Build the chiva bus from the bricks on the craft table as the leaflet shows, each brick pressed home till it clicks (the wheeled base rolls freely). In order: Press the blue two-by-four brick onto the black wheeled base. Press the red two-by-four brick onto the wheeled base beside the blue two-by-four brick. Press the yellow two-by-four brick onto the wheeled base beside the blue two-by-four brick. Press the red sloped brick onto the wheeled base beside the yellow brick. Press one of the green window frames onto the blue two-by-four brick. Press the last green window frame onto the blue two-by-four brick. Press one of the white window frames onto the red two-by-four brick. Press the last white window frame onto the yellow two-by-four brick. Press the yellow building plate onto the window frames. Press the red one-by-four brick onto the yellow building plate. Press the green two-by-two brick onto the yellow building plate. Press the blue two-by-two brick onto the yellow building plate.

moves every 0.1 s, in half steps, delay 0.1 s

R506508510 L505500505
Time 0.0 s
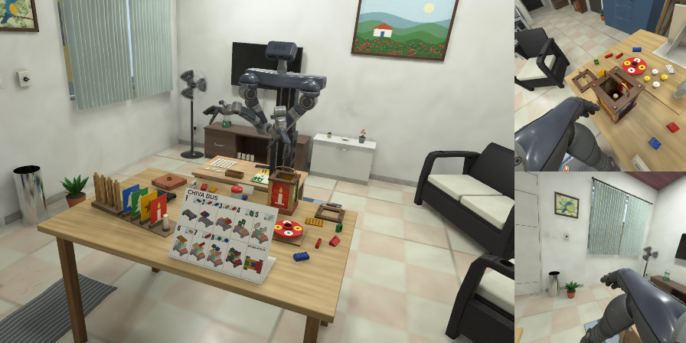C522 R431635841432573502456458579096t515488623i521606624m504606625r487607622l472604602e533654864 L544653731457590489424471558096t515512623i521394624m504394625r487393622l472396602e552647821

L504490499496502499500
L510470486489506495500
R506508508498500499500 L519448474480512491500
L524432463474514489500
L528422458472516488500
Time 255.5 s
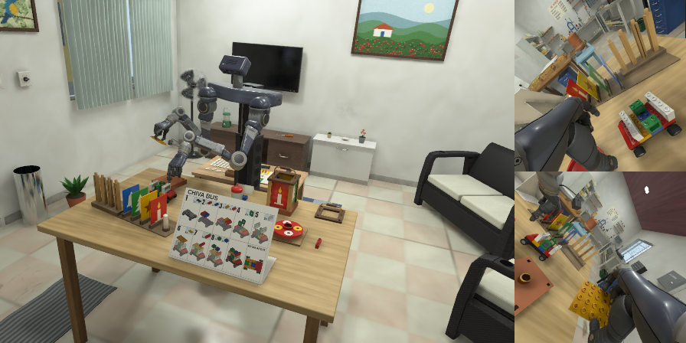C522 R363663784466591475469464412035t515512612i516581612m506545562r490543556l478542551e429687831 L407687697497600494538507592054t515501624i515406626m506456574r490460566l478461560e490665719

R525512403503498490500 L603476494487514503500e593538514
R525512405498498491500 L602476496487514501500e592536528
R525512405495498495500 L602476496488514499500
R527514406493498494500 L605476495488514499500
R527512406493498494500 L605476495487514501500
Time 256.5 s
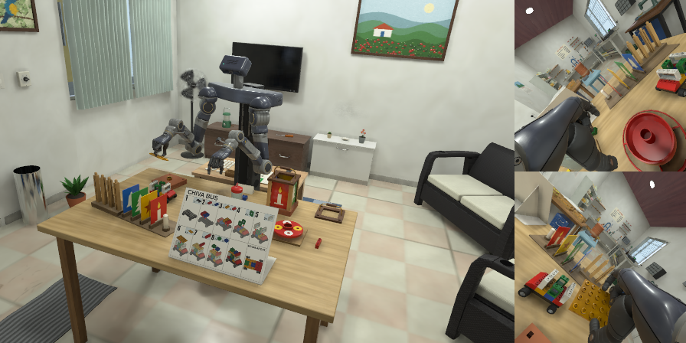C522 R376671730480593470468465412035t515512612i516581612m506545562r490543556l478542551e410684827 L463673692489596473560528575054t515501624i515406626m506456574r490460566l478461560e527686757

R522516402512498485500 L605476495486512496500e436498564
R521524406519498484500 L603478494486514496500e466498518
R520536416524500481500 L605478493486514496500
R512550437526500480500 L604478496486514496500
R507558458525500482500 L600476497486512498500
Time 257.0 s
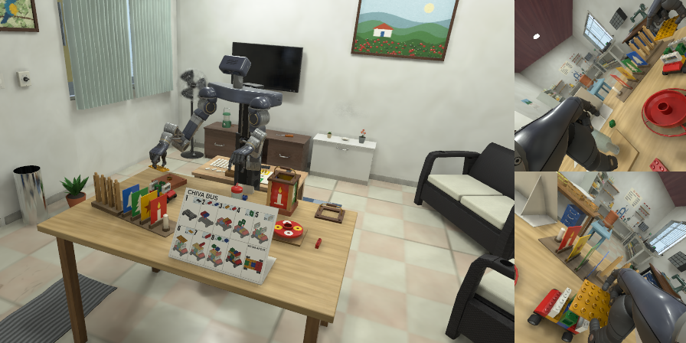C522 R382679706495599487464486408035t515512612i516581612m506545562r490543556l478542551e392672807 L491666689487591461569537563054t515501624i515406626m506456574r490460566l478461560e513687773

R503558480520500487500 L583478497490510499500
R500550494511500490500 L563482498492510498500e536500466
R498534501 L539488500e519500476
R499520504501500498500 L518494501498504499500e509500488
R499508502 L510498503e505500495
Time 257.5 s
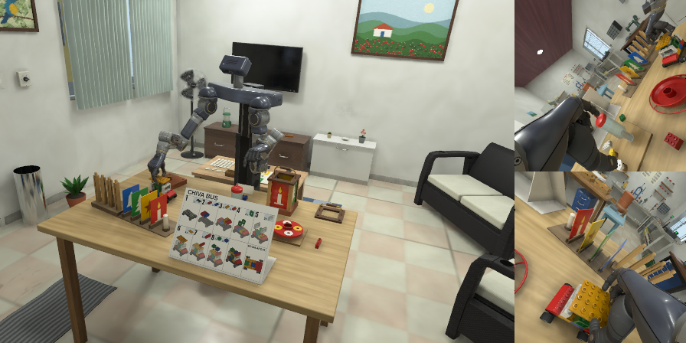C522 R383693702505600500464501407035t515512612i516581612m506545562r490543556l478542551e392669800 L509662688484588455574541554054t515501624i515406626m506456574r490460566l478461560e521687764

Le502502499
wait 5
L499500502
hold
hold
hold
R501506504499498498500
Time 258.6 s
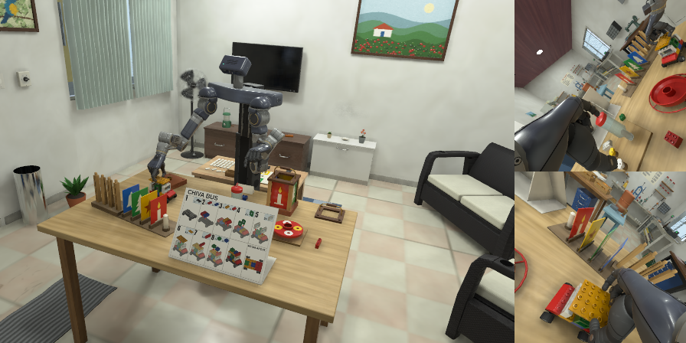C522 R383693702505600500464502407035t515512612i516581612m506545562r490543556l478542551e392669800 L509662688484588455574541553054t515501624i515406626m506456574r490460566l478461560e521687764

R503512505497498495500
R501512502
R499510502501500498500
hold
hold
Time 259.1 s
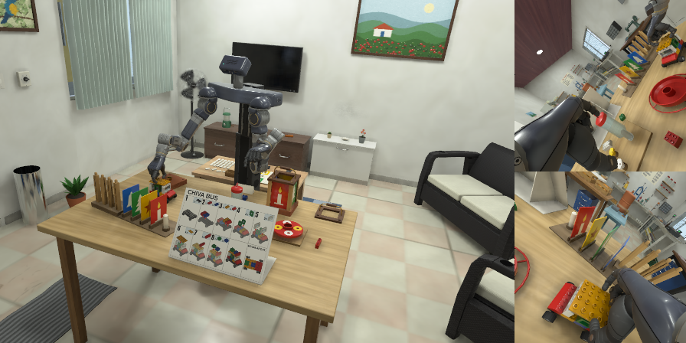C522 R383696702508600499465502406035t515512612i516581612m506545562r490543556l478542551e393670801 L509662688484588455574541553054t515501624i515406626m506456574r490460566l478461560e521687764

hold
Rt502515497
hold
hold
hold
R501500502
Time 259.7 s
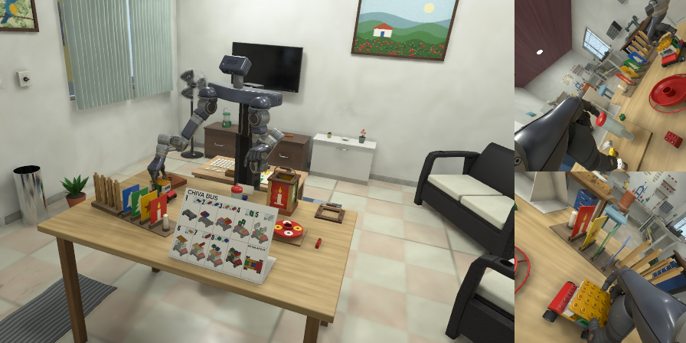C522 R383696702508600499465502406036t516512612i516581612m506545562r490543556l478542551e393670801 L509662688484588455574541553054t515501624i515406626m506456574r490460566l478461560e521687764

R501502502
R501504502
hold
R499502502
R500502500
